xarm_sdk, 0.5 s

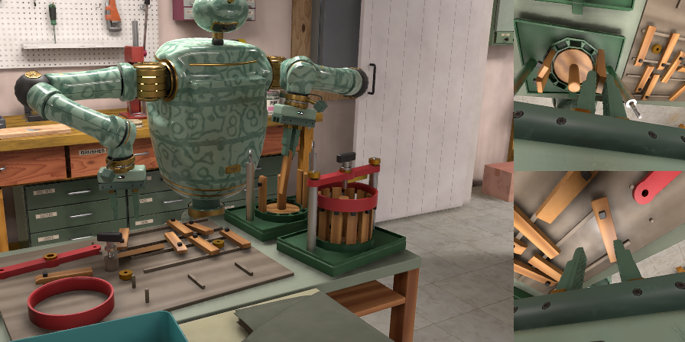R 282 -434 95, -3 7 -100, -56 -83 -4, 39. L 442 -34 229, 1 -19 -98, -16 -97 19, 11. Base. Camera 1511 -1031 570, -74 62 -26, 64 77 1
right.set_servo_cartesian([282.0, -434.3, 94.5, -177.5, 3.8, -34.1])
right.set_gripper_position(301)
left.set_servo_cartesian([442.5, -33.9, 228.8, 169.2, -2.2, -9.0])
left.set_gripper_position(84)
base.move(0.0, 0.0, 0.0)

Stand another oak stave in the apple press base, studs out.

right.set_servo_cartesian([272.0, -441.6, 84.2, -180.1, 1.8, -31.1])
left.set_servo_cartesian([448.3, 20.8, 201.5, 179.3, -0.9, -59.9])
left.set_gripper_position(0)
base.move(0.0, -0.1, 0.0)
